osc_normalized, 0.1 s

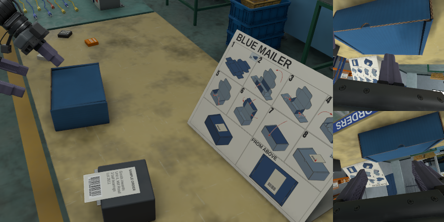R 495 -6 987, 83 25 -50, -27 96 4, 94. L 564 108 989, 70 -10 -71, 15 99 1, 0. Base. Camera 928 -792 1489, -3 80 -60, 100 4 0

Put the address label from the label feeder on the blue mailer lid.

[0.044, -0.099, 0.025, 0.097, 0.016, -0.043, -0.15, 0.091, 0.046, 0.019, 0.000, 0.007, -0.074, 0.99, 0.000, 0.000, 0.000]
